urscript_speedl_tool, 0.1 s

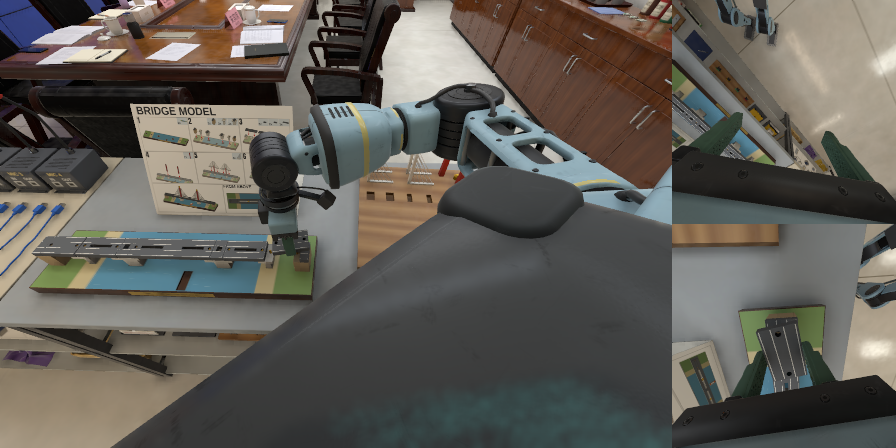R -100 465 332, -1 100 -1, 14 -1 -99, 49. L -420 211 -30, 0 100 0, -79 0 -62, 110. Base. Head -38 51. Camera 1393, 0 78 63, 100 0 0

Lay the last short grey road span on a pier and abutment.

speedl(in_tool([-0.055, 0.009, 0.037, 0.04, 0.01, 0.34]), a=5) # right
rq_move(165) # right
speedl(in_tool([0.000, 0.000, 0.000, 0.00, 0.00, 0.00]), a=5) # left
rq_move(0) # left
set_base([0.000, 0.000, 0.00])
set_head([0.00, 0.00])
